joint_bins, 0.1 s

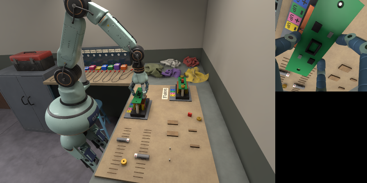R joints -9 13 121 -2 39 10, 387 61 977, 1 0 -100, 100 -1 1, 63, tips 0 -47 147, 31 18 146, -31 18 146. Torso joints 288. Base. Camera 570 -714 1455, -22 84 -50, 97 20 -9

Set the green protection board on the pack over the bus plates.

128 129 128 128 127 128 85 128 128 128 128 128 128 128 128 128 128 128 128 128
